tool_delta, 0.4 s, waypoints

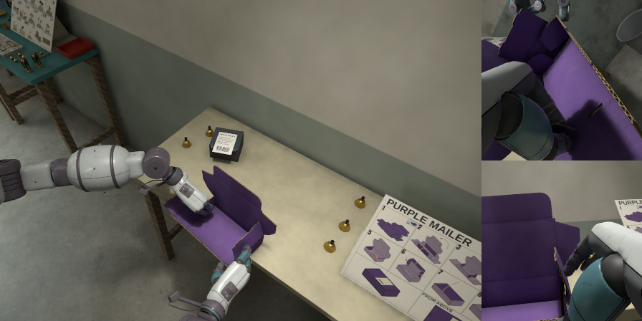R 6 925 429, 4 61 79, 78 -51 35, 49, tips 21 10 153, 21 105 154, 9 54 93. L -96 986 634, 33 92 22, -73 10 67, 0, tips 20 -47 152, 25 -64 155, 9 -56 78. Base. Camera 1809, 2 75 66, 100 -3 0

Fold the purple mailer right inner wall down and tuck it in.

R501501506500499501499t500500500i501500500m500500500 L507502517500501500500t504479492i504521491m500501501 B500500500
